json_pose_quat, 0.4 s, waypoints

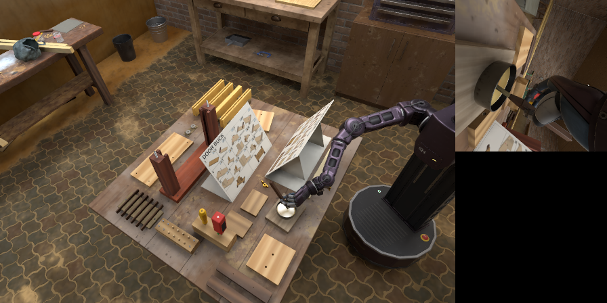R 768 -139 99, 67 -62 -41, 70 71 8, 8, tips 10 30 103, 21 50 104, 1 52 104, -8 34 48, -16 30 49. Base. Camera 1190 381 1232, -22 -60 -77, -90 42 -8
{"arm": {"position": [0.768, -0.139, 0.099], "rotation": [0.513, 0.341, 0.768, -0.176], "gripper": 0.008, "thumb": [0.010, 0.030, 0.103], "index": [0.021, 0.050, 0.104], "middle": [0.001, 0.052, 0.104], "ring": [-0.008, 0.034, 0.048], "little": [-0.016, 0.030, 0.049]}, "base": [0.000, 0.000, 0.000]}

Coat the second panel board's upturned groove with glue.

{"arm": {"position": [0.767, -0.140, 0.121], "rotation": [0.513, 0.341, 0.767, -0.177], "gripper": 0.000, "thumb": [0.015, 0.060, 0.086], "index": [0.016, 0.034, 0.096], "middle": [0.005, 0.037, 0.097], "ring": [-0.008, 0.033, 0.049], "little": [-0.016, 0.031, 0.048]}}
